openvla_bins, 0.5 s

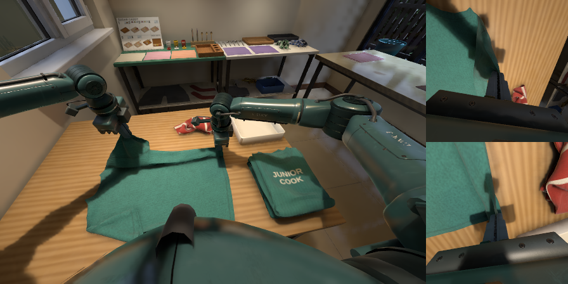R 22 18 616, -2 59 81, -10 -80 59, 2. L -302 -29 534, -3 54 84, 2 -84 54, 3. Base. Head -10 46. Camera 1312, 0 -69 -72

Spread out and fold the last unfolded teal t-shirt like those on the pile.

126 120 149 105 131 125 0 122 104 197 156 117 119 4 128 128 128 128 128
